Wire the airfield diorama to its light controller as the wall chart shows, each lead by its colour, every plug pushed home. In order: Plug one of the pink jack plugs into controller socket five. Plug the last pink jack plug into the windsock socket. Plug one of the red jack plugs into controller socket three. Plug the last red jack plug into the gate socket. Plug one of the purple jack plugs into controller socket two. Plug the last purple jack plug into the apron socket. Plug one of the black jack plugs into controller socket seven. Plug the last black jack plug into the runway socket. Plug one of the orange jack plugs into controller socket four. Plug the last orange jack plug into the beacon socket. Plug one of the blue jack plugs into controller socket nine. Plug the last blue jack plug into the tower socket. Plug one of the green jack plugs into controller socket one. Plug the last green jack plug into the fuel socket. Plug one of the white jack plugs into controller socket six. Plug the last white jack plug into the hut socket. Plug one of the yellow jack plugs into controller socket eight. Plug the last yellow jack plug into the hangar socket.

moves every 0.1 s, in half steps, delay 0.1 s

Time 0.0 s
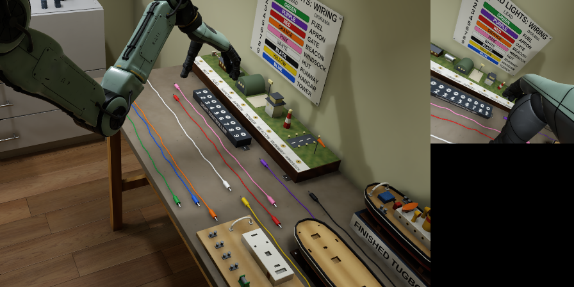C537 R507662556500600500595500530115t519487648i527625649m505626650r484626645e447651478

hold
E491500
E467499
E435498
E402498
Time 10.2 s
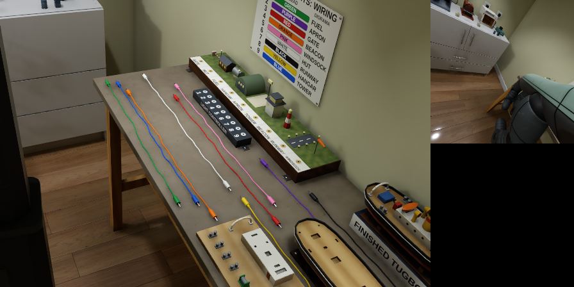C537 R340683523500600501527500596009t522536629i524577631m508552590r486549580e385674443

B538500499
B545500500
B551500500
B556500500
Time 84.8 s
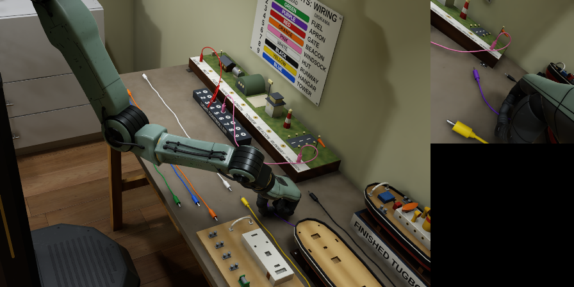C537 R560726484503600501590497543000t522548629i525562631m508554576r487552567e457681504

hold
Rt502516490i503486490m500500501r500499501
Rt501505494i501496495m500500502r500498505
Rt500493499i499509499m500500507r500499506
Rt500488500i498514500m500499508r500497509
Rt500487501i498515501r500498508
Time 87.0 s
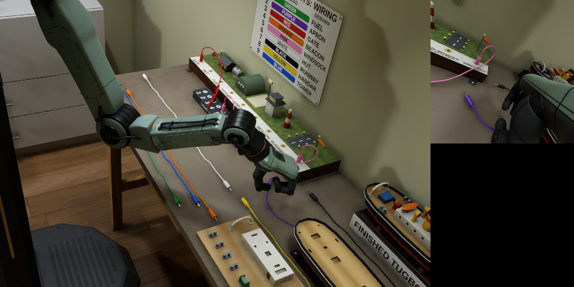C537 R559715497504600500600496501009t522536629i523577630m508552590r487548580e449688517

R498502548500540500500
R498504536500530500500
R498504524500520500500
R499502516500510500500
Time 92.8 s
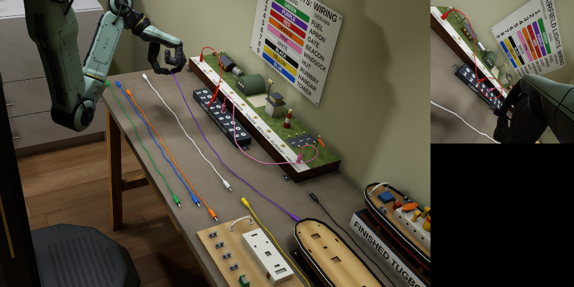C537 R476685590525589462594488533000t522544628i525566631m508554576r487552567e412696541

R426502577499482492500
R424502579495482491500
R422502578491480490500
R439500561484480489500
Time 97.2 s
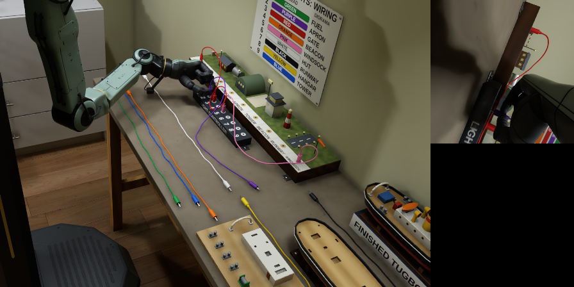C537 R514712614582528450552498585000t523543628i525566631m508554576r487552567e414696539

hold
R498504500502500502500
R498506500505500507500
R498508500505500509500
R496512499505500509500
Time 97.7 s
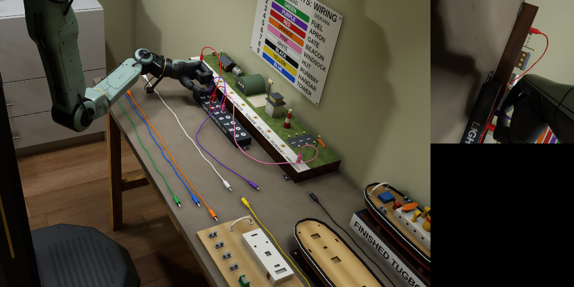C537 R514713614581532451552498585000t522543628i525566631m508554576r487552567e414696539

R496514497505500509500
R499514496
R501516494i504483488
R503516494
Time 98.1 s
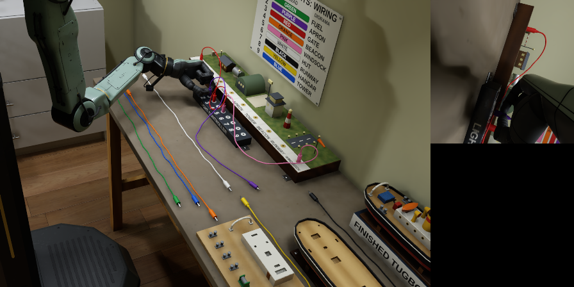C537 R514714614580536452552497585000t522544628i525567631m508554576r487552567e414696539

R503516496
R500516498
R498516500
R496512501
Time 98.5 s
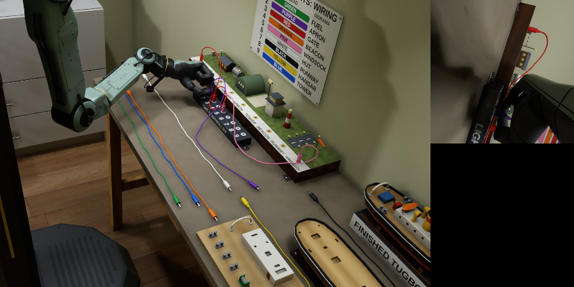C537 R515715614580537452553497585000t522543628i525567631m508554576r487552567e414696539

R496514499
R496514499
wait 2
R496508499t503509496i502490494
R496504499t500501500i500499500
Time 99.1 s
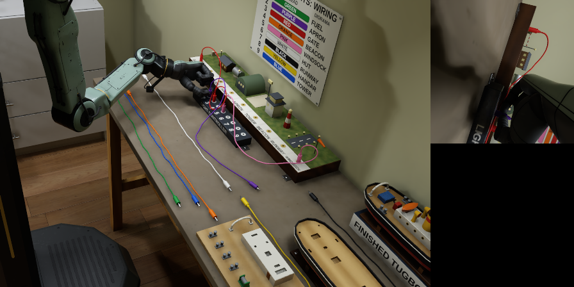C537 R515715614580536452553497585000t521544628i525567631m508554576r487552567e414696539

R492498501t500499500i500501500
R489494504
R482484509t500498500i500500499
R475472514503502505500t500498500i500500499
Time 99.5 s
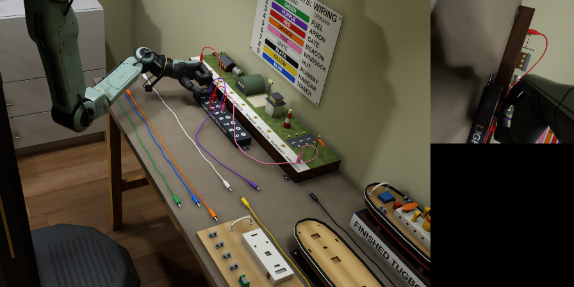C537 R513714614580537452552498585000t521543628i524569632m508554576r487552567e414696539

R474456510510508514500t500495500i499505500m500499503r500499503
R480444499515518521500t501492500i499509500m500499507r500498506
R496452473520536526500t501490502i499511500r500499506
R515464448524552526500t501494501m500500507r500499506
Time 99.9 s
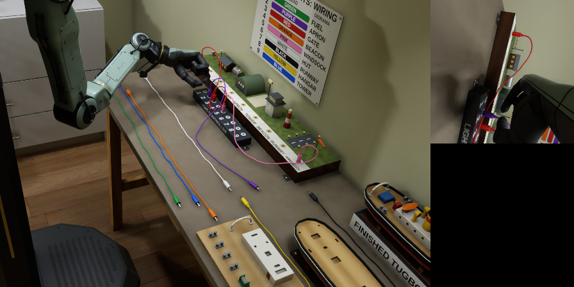C537 R507706616573547450558497581006t521538628i524573631m508553579r487551570e415696543

R528478432525560522500t500498500m500500507r500499506
R533488422525564518500t500500499i500501500m500499506r500498505
R534494416524566514500r500499504
R535496415524564512500r500499502
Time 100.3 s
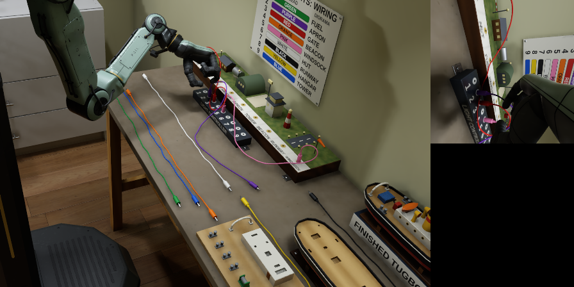C537 R511701601538568437587497549015t522533629i523580631m508553588r487549578e423693552

R535498415525562506500
R537498413526564502500
R535498411526562500500
R535500411527560496500
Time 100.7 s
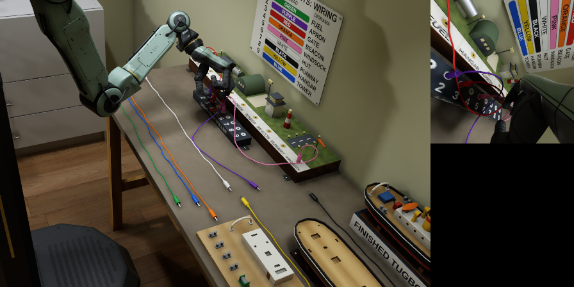C537 R517702583504582443600497503014t522533629i523580631m508552589r487548580e432691554

R535502411526560492500
R535502411524560490500m500500501
R535502411523560486500
R535506413521558481500
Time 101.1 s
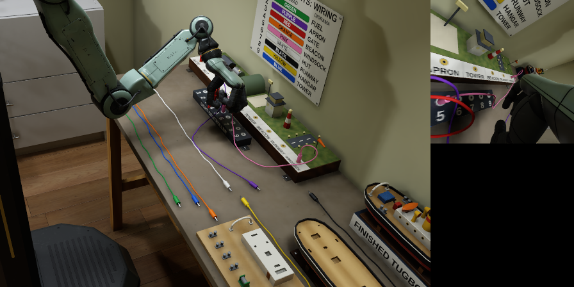C537 R524702564486592464590497457014t522533629i523580631m508552589r487548580e440689551

R533508410518558479500
R533510410516558478500
R533512412514558478500
R533516412510558477500
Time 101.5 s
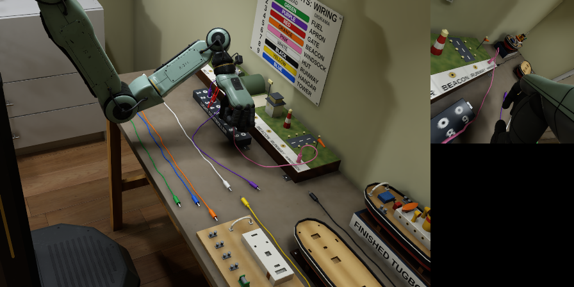C537 R532705543490599488557495418014t522533629i523580631m508552590r487548580e447688543

R531520414508560477500
R526524415506560479500
R523526423503554480500
R519526434501546484500
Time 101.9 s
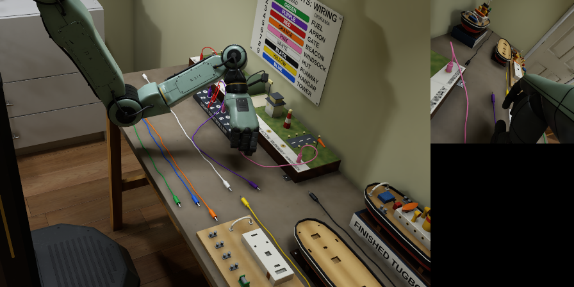C537 R538709526502600496519496402014t522533629i523580631m508552590r487548580e451687539

R517524448498538488500
R514520462497530491500
R510516475499520494500
R505512483498512498500
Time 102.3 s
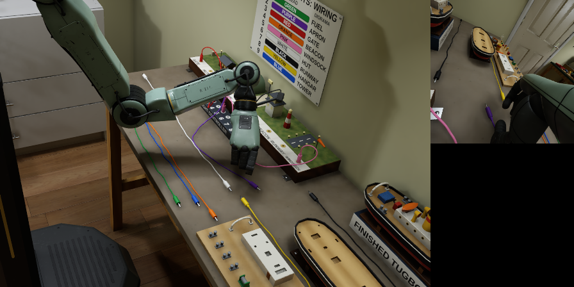C537 R543715513510599494486496401014t522533629i523580631m508552590r487548580e456685536

R503504492498506500500
R500500498500502500500
hold
hold
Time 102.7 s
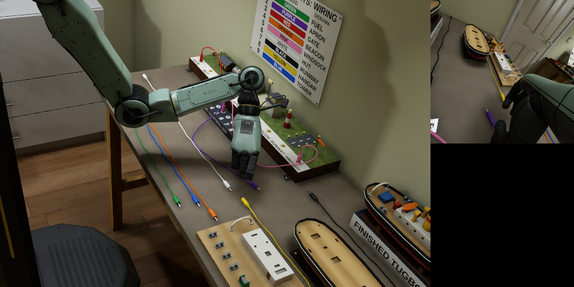C537 R544716512511599493482496402014t522533629i523580631m508552590r487548580e457684535

R505510497502504502500
R509520493501508504500
R512532492503510509500
R512540492504512511500
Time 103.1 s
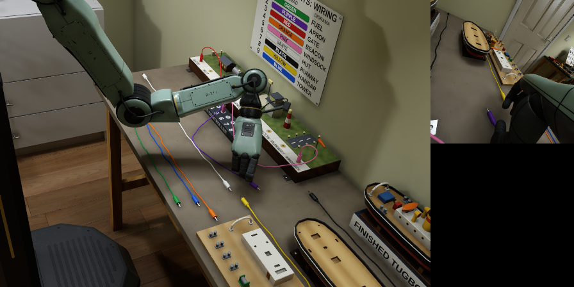C537 R544718511509599494479496402014t522533629i523580631m508552590r487548580e459683535

R507536495502510511500
R504530499503506507500
R500520498501504504500
R500510500502504502500
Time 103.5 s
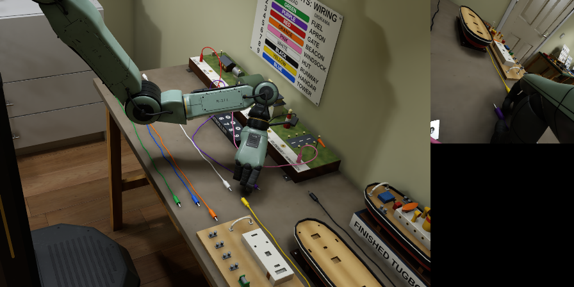C537 R546726510501600496472496404014t522533629i523580631m508552590r487548580e465680535

R500504500
R500504500
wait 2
Rt500503500i500496500
Rt500505500i500495500
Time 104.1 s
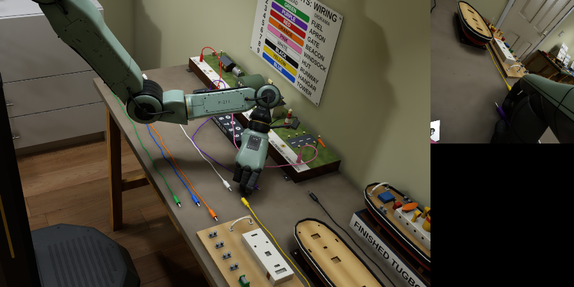C537 R546727510500600497470497405014t522533628i523580630m508552590r487548580e466679534

hold
Ri500495500
Ri500495500
hold
